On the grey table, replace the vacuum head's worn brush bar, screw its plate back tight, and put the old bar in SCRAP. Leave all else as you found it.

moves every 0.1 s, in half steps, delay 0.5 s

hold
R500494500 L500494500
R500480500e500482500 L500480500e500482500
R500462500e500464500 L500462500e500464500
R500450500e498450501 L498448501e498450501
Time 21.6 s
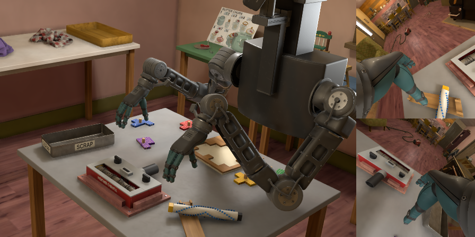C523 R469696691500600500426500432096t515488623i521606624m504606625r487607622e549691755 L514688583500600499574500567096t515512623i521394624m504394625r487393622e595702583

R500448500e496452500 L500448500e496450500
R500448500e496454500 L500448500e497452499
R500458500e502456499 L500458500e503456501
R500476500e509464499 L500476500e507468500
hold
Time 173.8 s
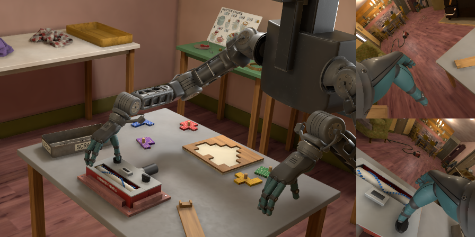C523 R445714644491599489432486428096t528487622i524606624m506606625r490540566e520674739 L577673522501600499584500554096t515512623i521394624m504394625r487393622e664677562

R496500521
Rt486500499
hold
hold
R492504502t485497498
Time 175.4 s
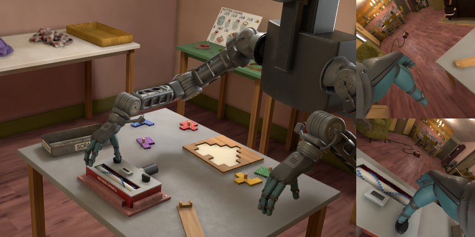C523 R445714644491599489432486428096t528487622i524606624m506606625r490540566e520674740 L577673522501600499584500554096t515512623i521394624m504394625r487393622e664677562

R488504495
R489502502
R495500515
R497500523
R497500523
R495502519
hold
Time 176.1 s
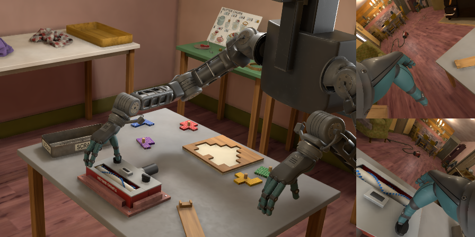C523 R445714643491599489432486428096t527483620i524606624m506606625r490540566e520674738 L577673522501600499584500554096t515512623i521394624m504394625r487393622e664677562

hold
R490504503
R489504497
R490502503
R493500516
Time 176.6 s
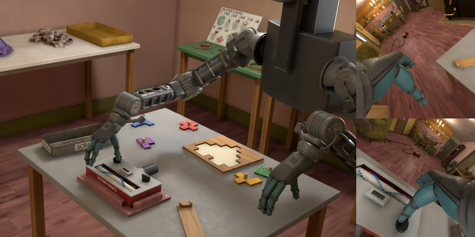C523 R445714645491599488432486428096t528488622i524606624m506606625r490540566e520674740 L577673522501600499584500554096t515512623i521394624m504394625r487393622e664677562

R497500523
R497502523
hold
R494504517
hold
hold
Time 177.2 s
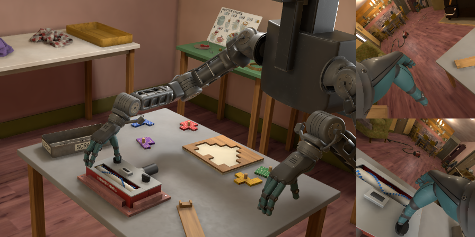C523 R445714644491599489432486428096t528485621i524606624m506606625r490540566e520674739 L577673522501600499584500554096t515512623i521394624m504394625r487393622e664677562

hold
R490504503
R488504495
R490502503
R495500515
R497500523
R497502523
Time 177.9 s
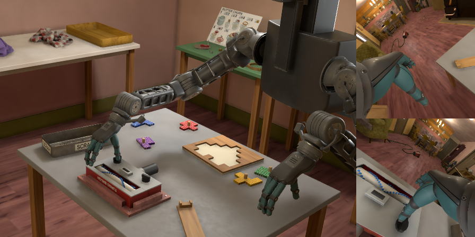C523 R445714644491599489432486428096t528487622i524606624m506606625r490540566e520674739 L577673522501600499584500554096t515512623i521394624m504394625r487393622e664677562

R496502521
hold
hold
hold
R490504503
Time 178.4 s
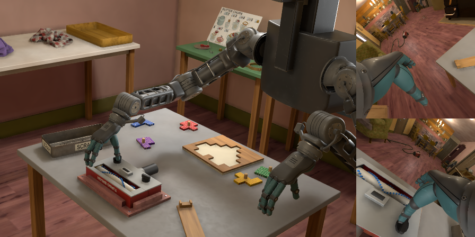C523 R445714644491599489432486428096t528487622i524606624m506606625r490540566e520674740 L577673522501600499584500554096t515512623i521394624m504394625r487393622e664677562

R488504495
R490502503
R493500516
R495500524
R497502523
R498502520
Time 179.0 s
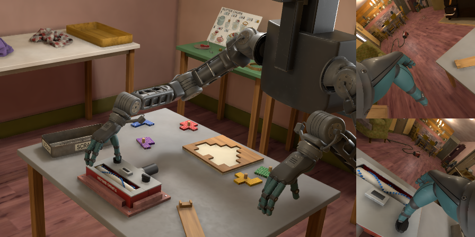C523 R445714644491599489432486428096t527485621i524606624m506606625r490540566e520674738 L577673522501600499584500554096t515512623i521394624m504394625r487393622e664677562

hold
hold
hold
R489504504
R486504497
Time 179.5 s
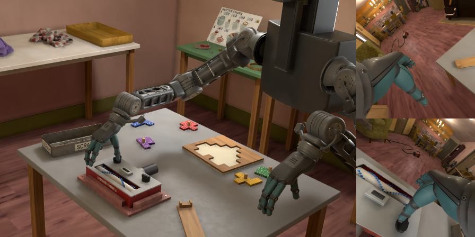C523 R445714645491599488432485428096t528488622i524606624m506606625r490540566e521674740 L577673522501600499584500554096t515512623i521394624m504394625r487393622e664677562

R490502503
R496500516
R498500524
R497502523
hold
R494504517
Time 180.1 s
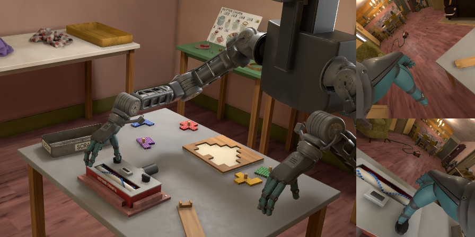C523 R445714644491599489432486428096t527484621i524606624m506606625r490540566e520674738 L577673522501600499584500554096t515512623i521394624m504394625r487393622e664677562

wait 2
R491504505
R488504495
R490502503
R494502517
R498500524
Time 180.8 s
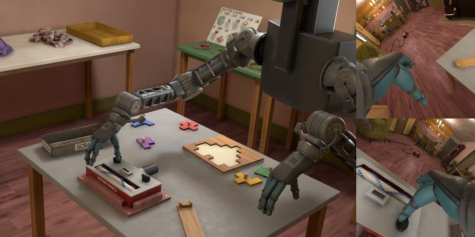C523 R445714645491599488432486428096t529489622i524606624m506606625r490540566e521674740 L577673522501600499584500554096t515512623i521394624m504394625r487393622e664677562

R498502524
hold
hold
hold
R490504506
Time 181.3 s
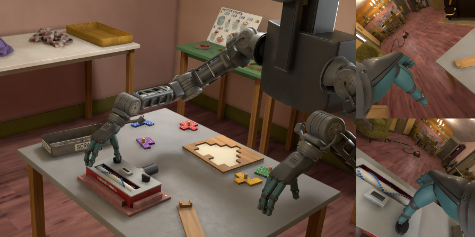C523 R445714644491599489432486428096t528486622i524606624m506606625r490540566e520674740 L577673522501600499584500554096t515512623i521394624m504394625r487393622e664677562

R487504498
R489502504t485496498
R495502515
R498500524
R500502523
Rt485497498
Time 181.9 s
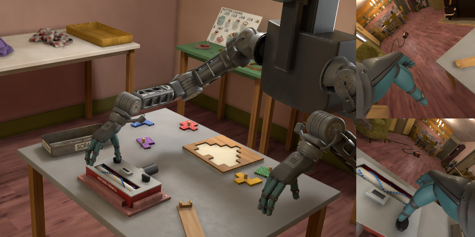C523 R445714644491599489432486428096t528487622i524606624m506606625r490540566e520674739 L577673522501600499584500554096t515512623i521394624m504394625r487393622e664677562

R496504516
hold
hold
R490504506
R487504498
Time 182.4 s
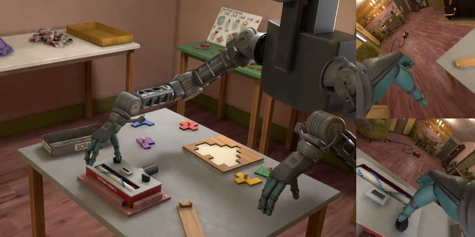C523 R445714645491599488432485428096t529489623i524606624m506606625r490540566e521674740 L577673522501600499584500554096t515512623i521394624m504394625r487393622e664677562

R489502504t485496498
R496502516
R498500524
R500502523
hold
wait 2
